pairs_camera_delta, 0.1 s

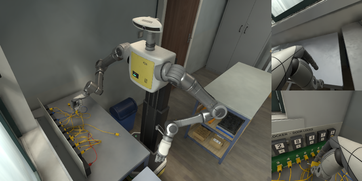R -473 165 1332, -6 99 13, -100 -6 1, 4, tips 16 36 134, 17 63 135, 7 48 68, -11 47 60. L 142 448 1120, -21 74 64, 29 -58 77, 18, tips 15 -27 135, 16 -75 135, 7 -47 80, -11 -43 71. Base. Camera 1146, 4 -79 -61

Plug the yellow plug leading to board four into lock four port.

R: position x=-19 y=+1 z=-1 rotation rx=-0.2 ry=+7.9 rz=+6.1 grip=-4 thumb thumb_x=+4 thumb_y=+32 thumb_z=-15 index index_x=+6 index_y=-31 index_z=-16 middle middle_x=+0 middle_y=-1 middle_z=+0 ring ring_x=+0 ring_y=-1 ring_z=+0 | L: position x=+0 y=+0 z=+0 grip=-1 thumb thumb_x=+0 thumb_y=+0 thumb_z=+0 index index_x=+0 index_y=+1 index_z=+0 middle middle_x=+0 middle_y=+0 middle_z=+0 ring ring_x=+0 ring_y=+0 ring_z=+0 | base forward=+0 left=+0 turn_left=+0.0
